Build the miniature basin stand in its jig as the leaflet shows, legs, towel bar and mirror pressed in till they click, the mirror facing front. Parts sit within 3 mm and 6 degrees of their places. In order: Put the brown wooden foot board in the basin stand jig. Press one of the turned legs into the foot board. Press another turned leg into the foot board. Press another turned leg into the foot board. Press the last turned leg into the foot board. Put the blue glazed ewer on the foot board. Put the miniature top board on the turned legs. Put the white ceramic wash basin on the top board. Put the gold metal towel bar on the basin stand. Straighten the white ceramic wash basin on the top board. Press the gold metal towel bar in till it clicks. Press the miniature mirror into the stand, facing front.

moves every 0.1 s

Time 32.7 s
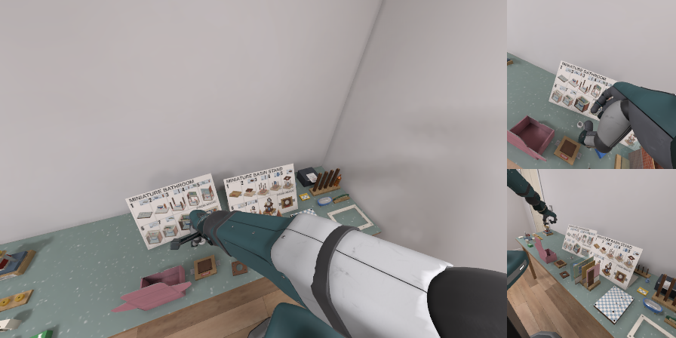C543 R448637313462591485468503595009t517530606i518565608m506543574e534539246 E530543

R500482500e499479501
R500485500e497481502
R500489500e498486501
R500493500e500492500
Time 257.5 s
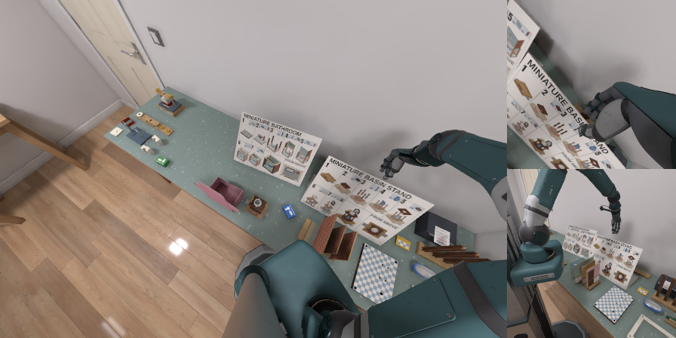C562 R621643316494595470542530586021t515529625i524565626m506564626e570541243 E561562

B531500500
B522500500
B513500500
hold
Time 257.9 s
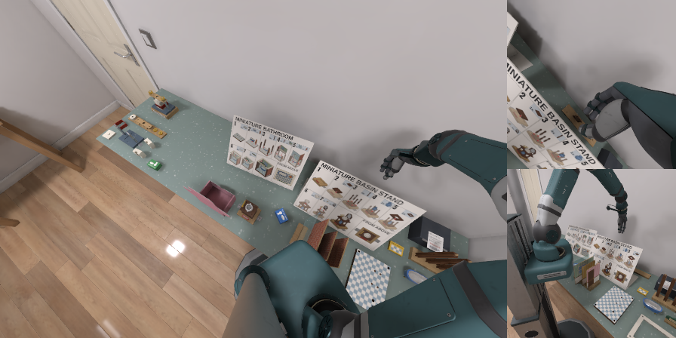C562 R621643316494595470542530586021t515529625i524565626m506564626e570541243 E561562

hold
hold
hold
hold
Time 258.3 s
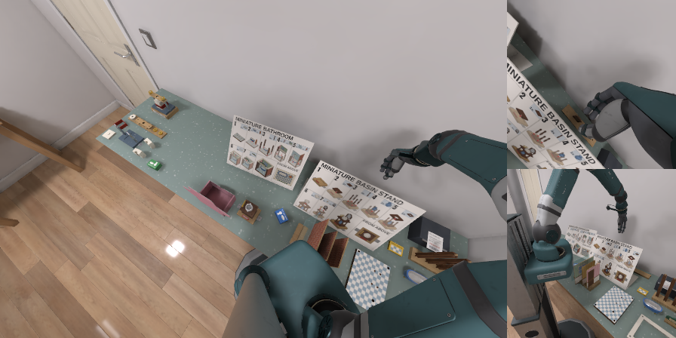C562 R621643316494595470542530586021t515529625i524565626m506564626e570541243 E561562

E494500
E472499
E440497
E405495
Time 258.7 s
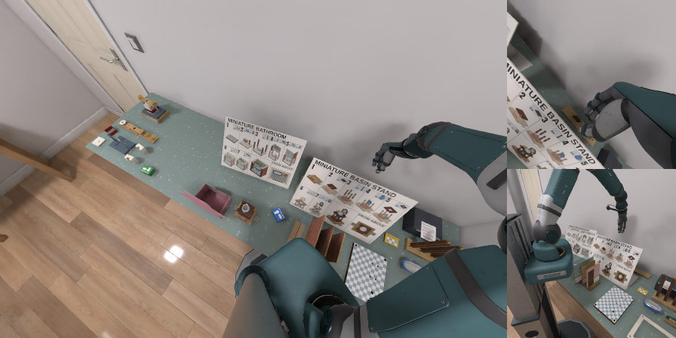C562 R613643327497595470534530589021t515529625i524565626m506564626e569541250 E556562

E380493
E369493
E375493
E398495
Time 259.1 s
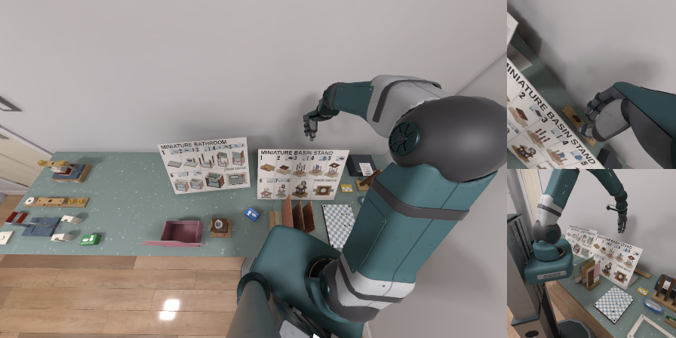C561 R551644371512595472485530594021t515529625i524565626m506564626e550542282 E526561

E433496
hold
hold
hold
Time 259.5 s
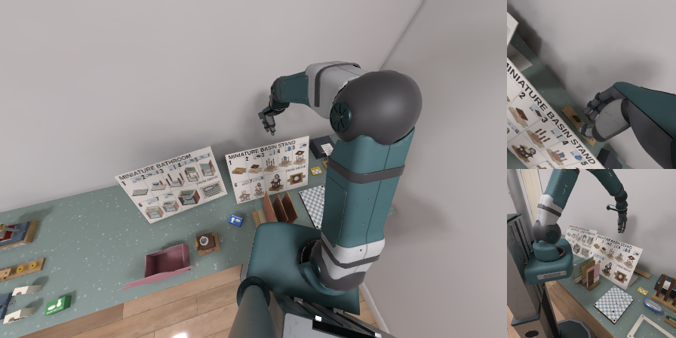C560 R517644380518595476464530588021t515529625i524565626m506564626e537542293 E513560

hold
hold
hold
R509505506500502500500
R520512513500505500500
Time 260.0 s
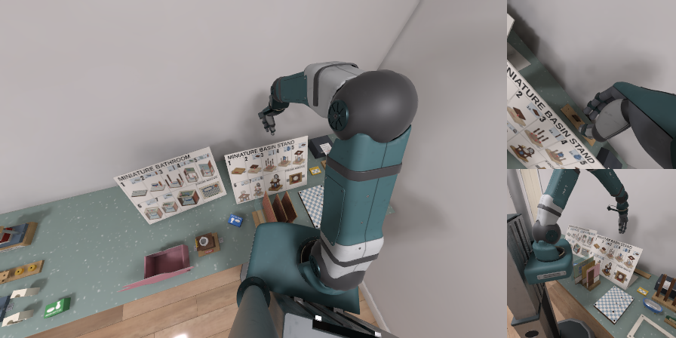C560 R519645381518595475465530589021t515529625i524565626m506564626e538542294 E512560

R529517519500507500500
R532519522500507500500
R528516518500506500500
R521511513500504500500
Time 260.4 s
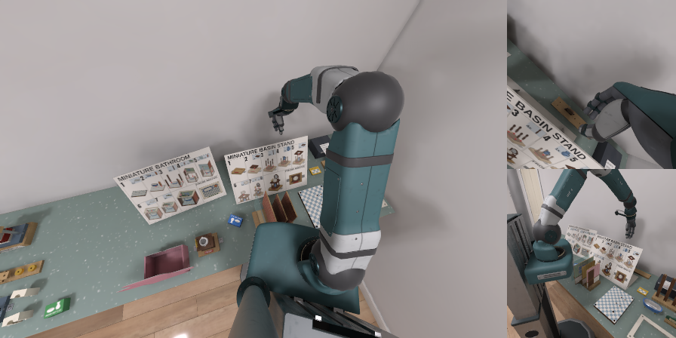C560 R530652389515595473474530592021t515529625i524565626m506564626e541547301 E512560

R511505507501502500500
R505502502
hold
R501500499500500500500
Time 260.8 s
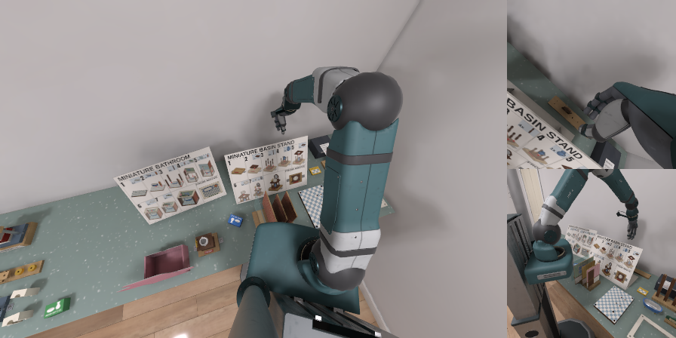C560 R532653390515595474475530592021t515529625i524565626m506564626e542548303 E512560

R500500500
hold
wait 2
R499510507
R498522514
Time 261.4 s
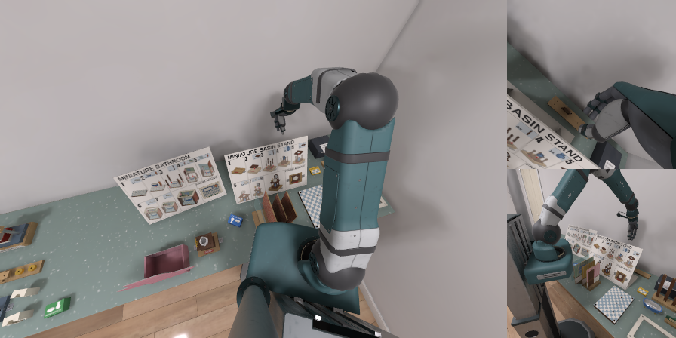C560 R532656392515595473475530592021t515529625i524565626m506564626e541549305 E512560

R497532519499500500500
R497536519
R498538514
R499538508
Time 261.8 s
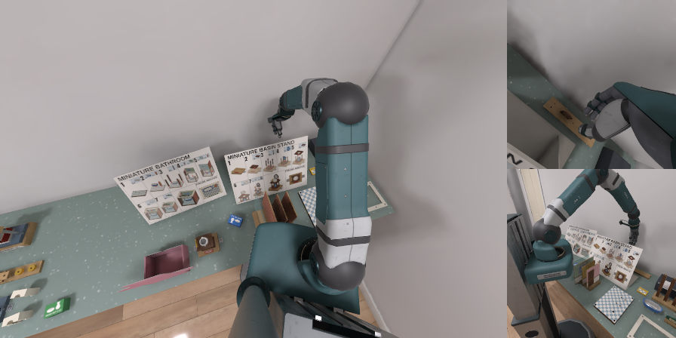C560 R531671398515595472475531592021t515529625i524565626m506564626e540560315 E512560

R499538503
R500538501
R500537500
R500535500500500500500
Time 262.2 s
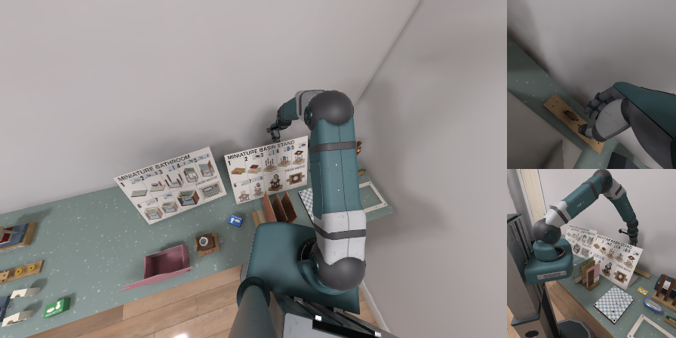C560 R531687399515595472475531592021t515529625i524565626m506564626e540569322 E512560

R499531501
R499526503500499500500
R499522503
R500519502500500500500
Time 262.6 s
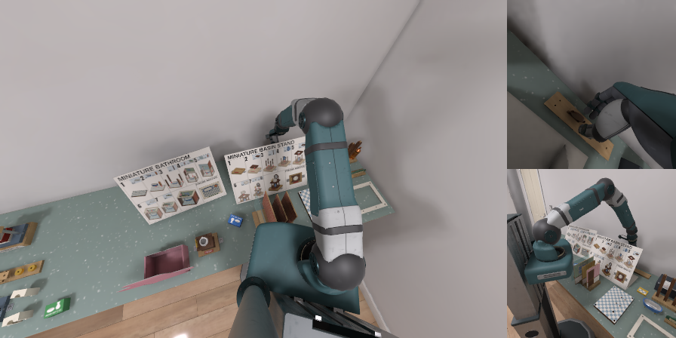C560 R530698400516595472474532591021t515529625i524565626m506564626e539577326 E512560

R500511502
hold
hold
hold
hold
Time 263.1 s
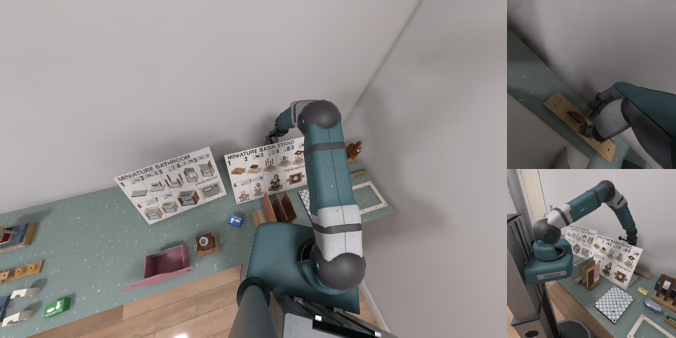C560 R530700401515595472475531592021t515529625i524565626m506564626e539579327 E512560

R500505501502500500500
R500511502504500500500
R499514502505500500500
R499513503505500500500
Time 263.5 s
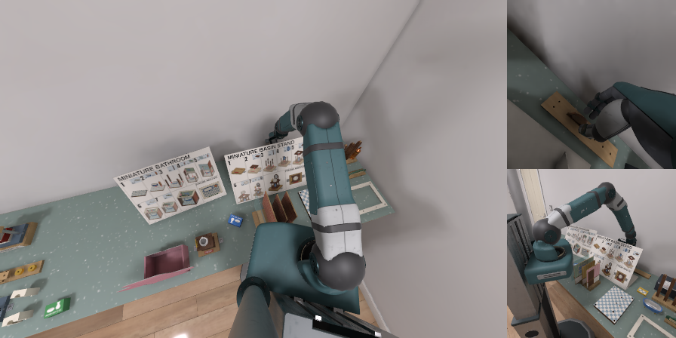C560 R530704402515596477474526593021t515529625i524565626m506564626e539581328 E512560

R500511502504500500500
R500510501503500500500
R500509501
R500508501
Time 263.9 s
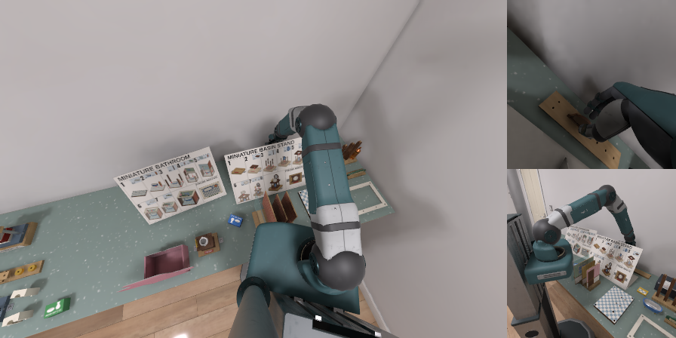C560 R530708403515597480474523594021t515529625i524565626m506564626e539583329 E512560

R500505500
hold
hold
Rt500506500i500493500m500494500
hold
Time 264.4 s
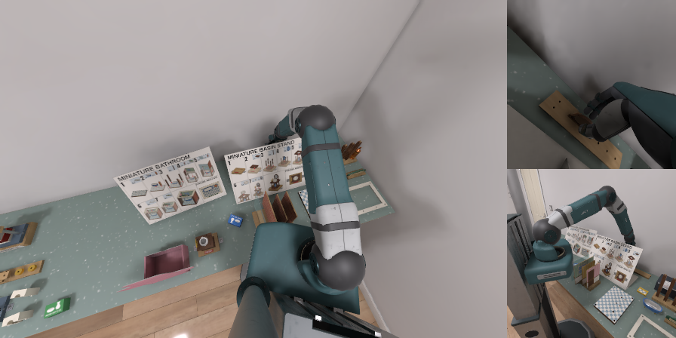C560 R530709403515597480474523594018t515530625i524563626m507563626e539584330 E512560

Rt500506499i500493499m500494499
Rt500505499i500493499m500494499
Rt500504500i500494500m500494500
Ri500495500m500495500
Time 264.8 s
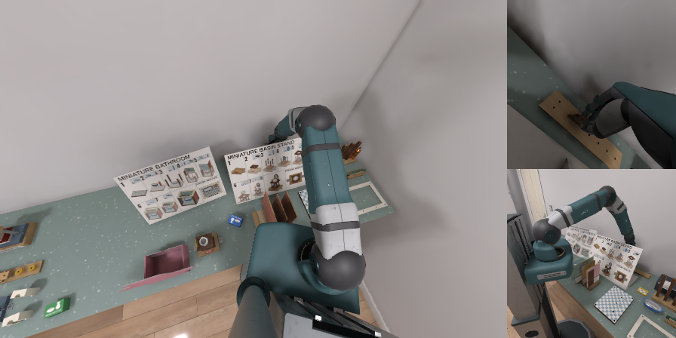C560 R530709403515597480474523594004t516536624i524555626m507555625e539584330 E512560

Rt500500499i499499500m500500499
Rt500503499i499499499m500500499
hold
Rt500505499i500497499m500498500
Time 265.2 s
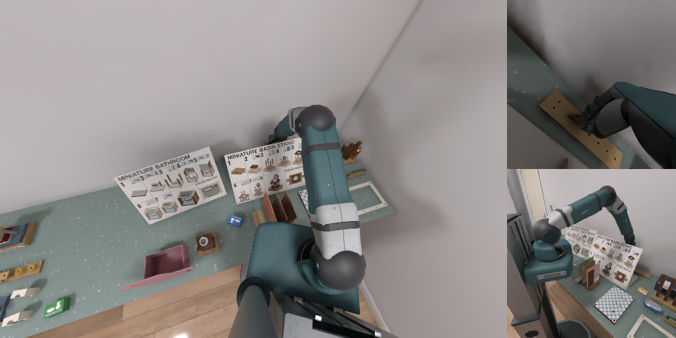C560 R530709403515597480474523594004t515536624i524554626m507555625e539584330 E512560

hold
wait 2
R500498500
R500495500
R500494500
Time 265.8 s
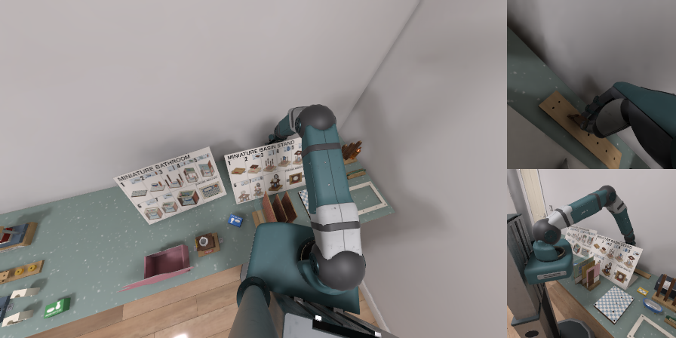C560 R530709403515597480474523594003t515536624i524554626m507554626e539584329 E512560

R500494500
R500496500
hold
hold
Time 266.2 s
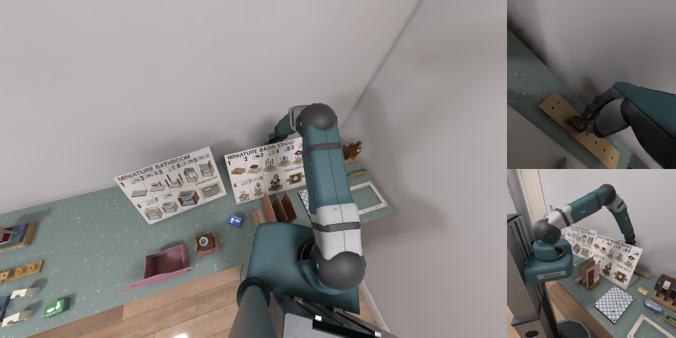C560 R530707403515597480474523594002t515537624i524553626m507554626e539583329 E512560

Rt501506498m499497498
Rt502510497i499495498m499495497
Rt502515495i498492497m499492496
Rt502516495
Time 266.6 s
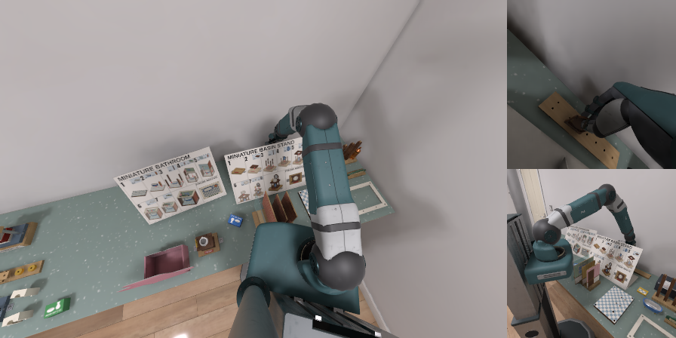C560 R530707403515597480474523594000t515538624i524553625m506553625e539583329 E512560

hold
hold
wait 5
R501491498497500500500
R502482496494500499500
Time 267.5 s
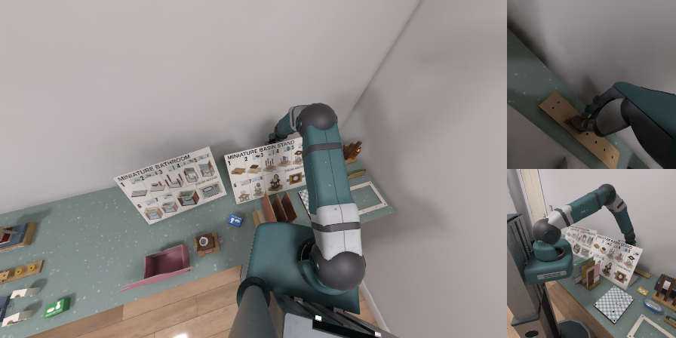C560 R530706402515597479474524593000t516538624i524553626m506554625e539582328 E512560

R502475495494500499500
R501471494495500500500
R501464494
R501457495
